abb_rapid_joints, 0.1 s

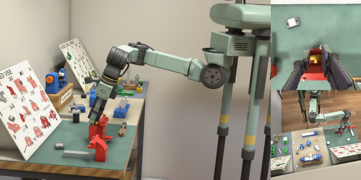R joints 33 98 -82 107 -100 95 89, 750 151 899, 33 -9 -94, -26 -96 0, 25. Torso joints 619. Base. Camera 836 1540 1355, -17 -96 -24, -99 16 4
MoveAbsJ [33.1,98.2,-82.4,107.3,-100.1,94.6,88.8], vmax, fine, tool0;
g_MoveTo 24.8;
Set_torso [619.1];
Set_base [0.0,0.0,0.0];

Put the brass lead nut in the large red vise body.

MoveAbsJ [32.8,98.2,-82.4,106.8,-99.7,94.9,89.0], vmax, fine, tool0;
g_MoveTo 39.8;
Set_base [0.0,0.1,0.0];
